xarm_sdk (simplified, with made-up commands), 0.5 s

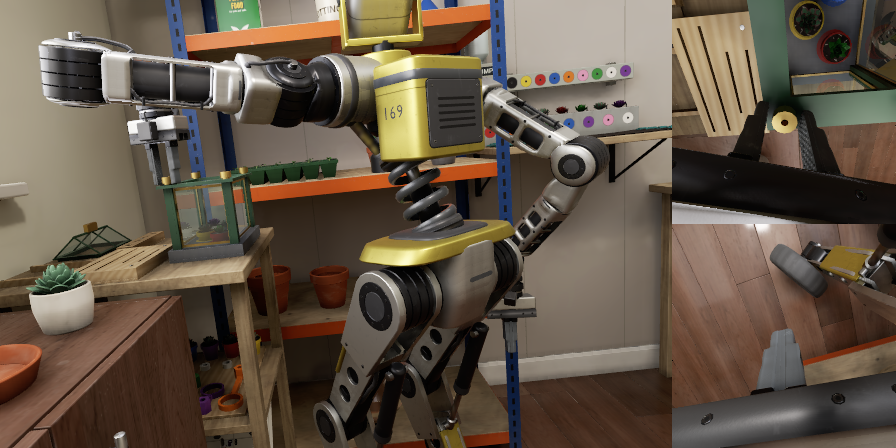R -24 -270 528, -9 11 -99, 64 77 3, 0. L 336 354 1008, 0 0 -100, -80 -60 0, 31. Base. Camera -625 618 1033, 81 -57 -17, -59 -80 -10
right.set_servo_cartesian([-23.7, -270.1, 528.1, 178.1, -7.9, 140.7])
right.set_gripper_position(0)
left.set_servo_cartesian([336.3, 353.6, 1007.6, -179.9, 0.0, -53.0])
left.set_gripper_position(238)
base.move(0.0, 0.0, 0.0)

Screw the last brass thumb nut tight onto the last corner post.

right.set_servo_cartesian([-23.8, -270.1, 528.1, 178.1, -7.9, 140.7])
right.set_gripper_position(2)
left.set_servo_cartesian([336.2, 353.5, 1007.6, -179.8, 0.0, -75.3])
left.set_gripper_position(122)
base.move(0.0, 0.1, 0.0)
